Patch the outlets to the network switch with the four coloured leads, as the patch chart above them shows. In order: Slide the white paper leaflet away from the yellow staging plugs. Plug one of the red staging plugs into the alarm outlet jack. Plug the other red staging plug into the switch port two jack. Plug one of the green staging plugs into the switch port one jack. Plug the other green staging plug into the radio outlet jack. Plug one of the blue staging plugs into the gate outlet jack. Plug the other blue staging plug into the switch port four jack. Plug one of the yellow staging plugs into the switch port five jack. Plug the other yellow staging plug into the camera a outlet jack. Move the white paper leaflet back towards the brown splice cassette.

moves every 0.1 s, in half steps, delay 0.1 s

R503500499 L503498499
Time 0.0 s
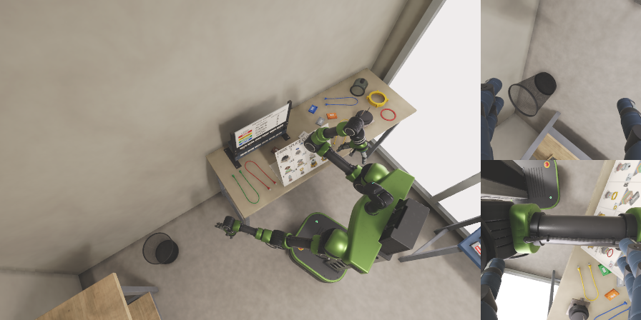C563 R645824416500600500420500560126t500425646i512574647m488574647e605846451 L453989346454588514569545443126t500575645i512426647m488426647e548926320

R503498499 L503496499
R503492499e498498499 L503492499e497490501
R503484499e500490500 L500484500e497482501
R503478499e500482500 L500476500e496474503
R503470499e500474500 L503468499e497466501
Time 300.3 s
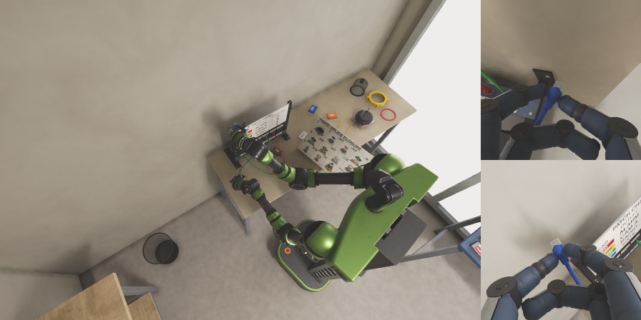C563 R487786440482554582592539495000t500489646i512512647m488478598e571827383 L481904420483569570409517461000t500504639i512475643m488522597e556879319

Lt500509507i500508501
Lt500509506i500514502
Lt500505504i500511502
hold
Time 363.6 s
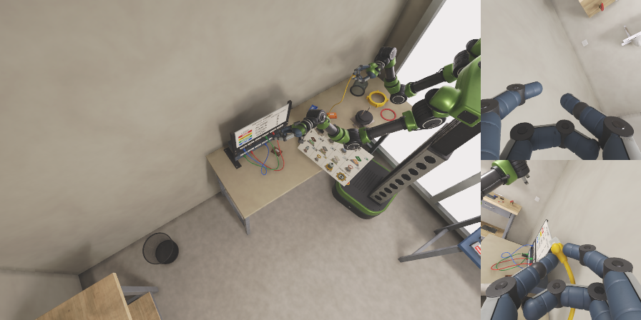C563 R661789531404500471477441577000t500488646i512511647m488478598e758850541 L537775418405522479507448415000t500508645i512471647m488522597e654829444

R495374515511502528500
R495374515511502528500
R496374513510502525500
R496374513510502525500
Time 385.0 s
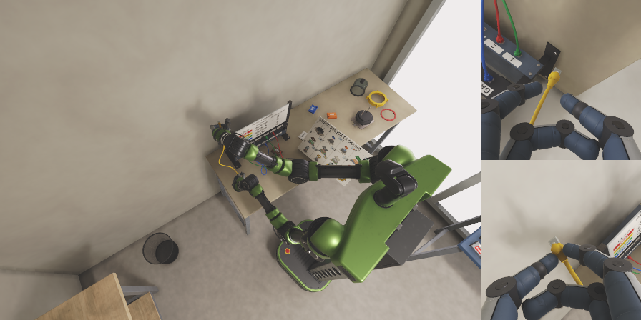C563 R467773435482559578593537493000t500488646i512511647m488478598e565794380 L482885412480569569439546436000t500508645i512471647m488522597e555859317

hold
hold
L503498499
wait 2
L502504505
L504512511
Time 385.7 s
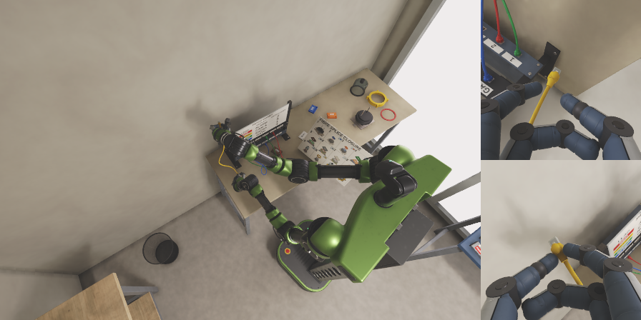C563 R467773435482559578593537493000t500488646i512511647m488478598e565794380 L482885412480569569439546436000t500508645i512471647m488522597e555859317

L504522520499500497500
L504526524
L504522524
L503514521
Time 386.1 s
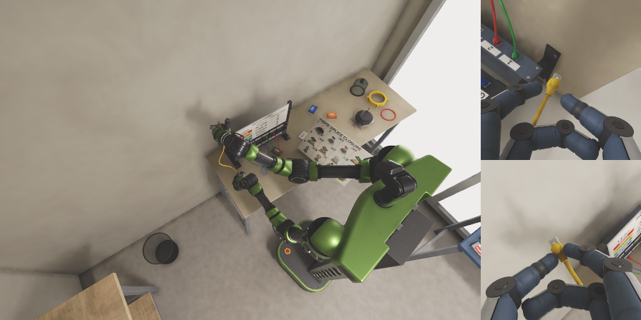C563 R467773435482559578593537493000t500488646i512511647m488478598e565794380 L482889415481570569439547436000t500508645i512471647m488522597e555858319

L503506517
L503502512
hold
hold
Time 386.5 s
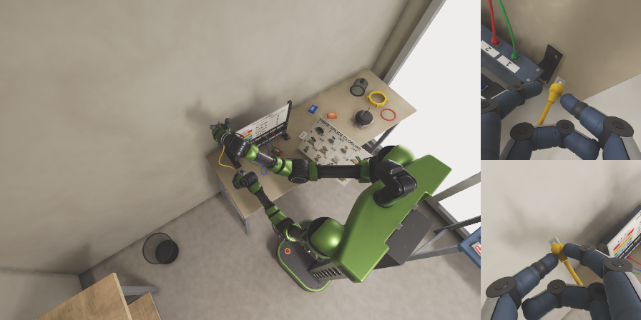C563 R467773435482559578593537493000t500488646i512511647m488478598e565794380 L482891418481570569439547436000t500508645i512471647m488522597e554857321

hold
Li500510500
Li500516500
hold
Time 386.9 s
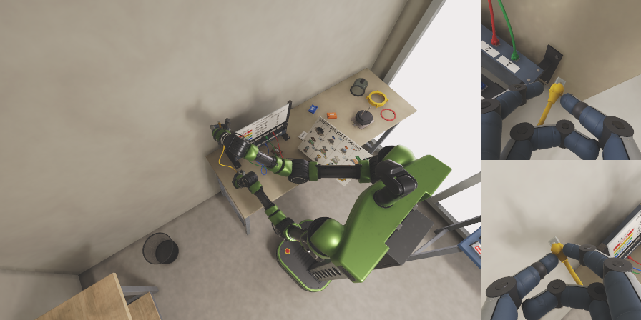C563 R467773435482559578593537493000t500488646i512511647m488478598e565794380 L482891418481570569439547436000t500508645i512475647m488522597e554857321

hold
Lt500499500i500508499
Lt500497499i500511497
Lt500496499i500514496
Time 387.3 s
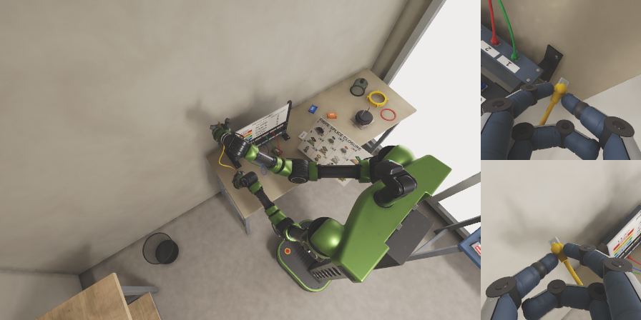C563 R467773435482559578593537493000t500488646i512511647m488478598e565794380 L482891418481570569439547436000t500509646i512484648m488522597e554857321

Lt500494497i500515494
Lt500492497i500516493
Lt500490495i500516492
hold
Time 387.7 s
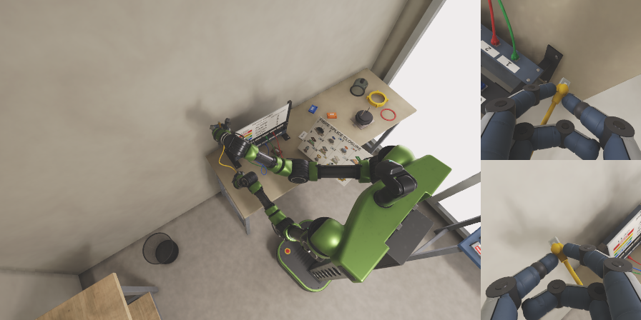C563 R467773435482559578593537493000t500488646i512511647m488478598e565794380 L482891418481570569439547436000t500510646i512486647m488522597e554857321

hold
Lt500497499i500519490
Lt500496499
Lt500494499
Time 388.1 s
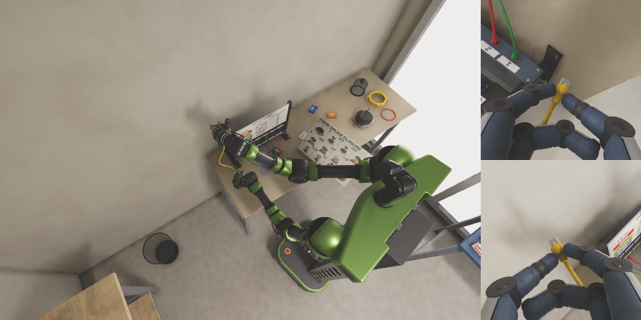C563 R467773435482559578593537493000t500488646i512511647m488478598e565794380 L482891418481570569439547436000t500511646i512487646m488522597e554857321

Lt500489497
Lt500484494
Lt500480491
Lt500477488
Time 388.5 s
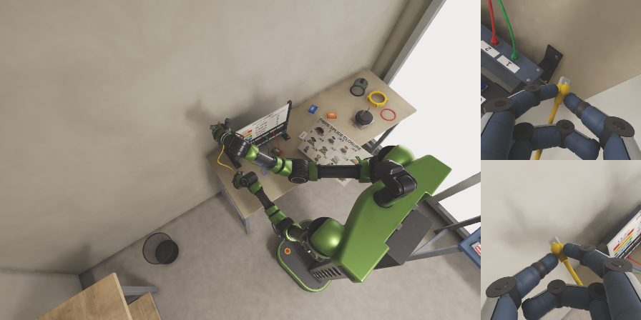C563 R467773435482559578593537493000t500488646i512511647m488478598e565794380 L482891418481570569439547436000t500512647i512489645m488522597e554857321

hold
hold
hold
Lt500502500
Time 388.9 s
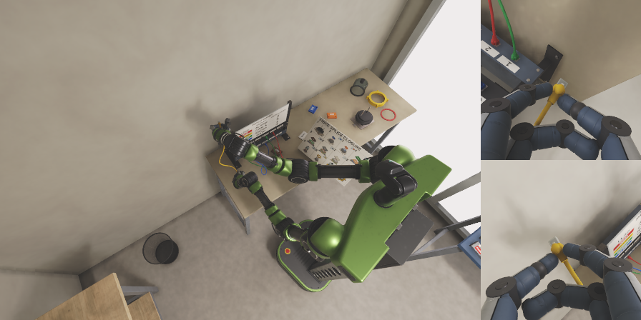C563 R467773435482559578593537493000t500488646i512511647m488478598e565794380 L482891418481570569439547436000t500504644i512482647m488522597e554857321

Lt500504501
Lt500505502
Lt500498500
Lt500489497i500516492
